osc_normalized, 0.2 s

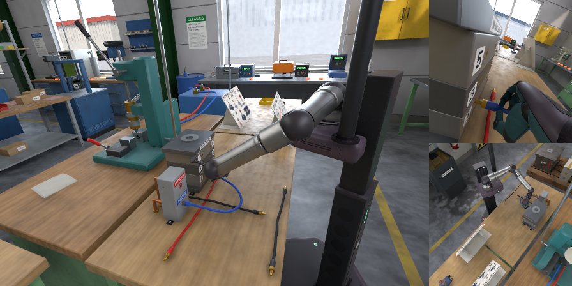R 409 352 53, 40 -12 -91, 27 -93 25, 0, tips 18 34 106, 19 54 108, 7 45 63, -10 44 56, -22 42 50. Base. Camera -277 968 664, 67 -61 -42, -69 -72 -6

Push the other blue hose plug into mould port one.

[-0.048, -0.028, -0.001, 0.000, 0.000, 0.000, 1.00, 0.000, 0.000, 0.000, 0.000, 0.000, 0.000, 0.000, 0.000, 0.000, 0.000, 0.000, 0.000, 0.000, 0.000, 0.000, 0.000, 0.000, 0.000]
